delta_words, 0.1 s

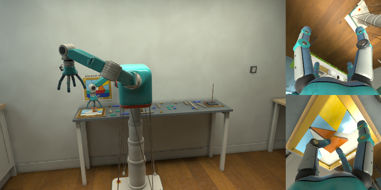R -533 669 2042, 1 100 2, 11 2 -99, 23, tips 0 -18 123, 76 0 122, 0 19 123, -75 0 122. L -419 253 1141, 0 100 0, -11 0 99, 126, tips 0 73 123, 73 0 123, 0 -73 123, -73 0 123. Base. Camera 738, -1 26 97, 100 2 0

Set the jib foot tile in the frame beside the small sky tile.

R right 3 near 17 tipaway 0 close 14t500511495i501500500m500484492r500500500 L right 0 B500500500
